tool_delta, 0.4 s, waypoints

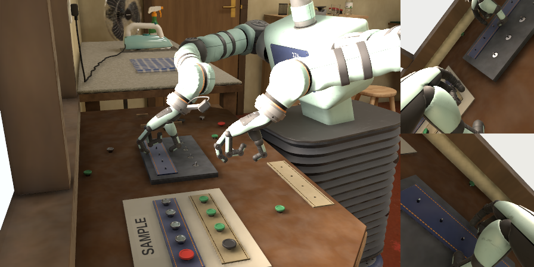R -98 375 897, 1 100 -9, -97 -1 -25, 31, tips 12 10 91, 13 69 93, 6 37 54. L 84 338 767, 0 100 0, 99 0 11, 35, tips 13 -7 93, 12 -72 94, 5 -37 62. Base. Camera 406, 0 34 94, 100 0 0

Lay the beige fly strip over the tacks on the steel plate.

R479510480501499497503t500497502i500502501m500500507 L498587517499500490501t500500500i500500500m500500500 B500500500
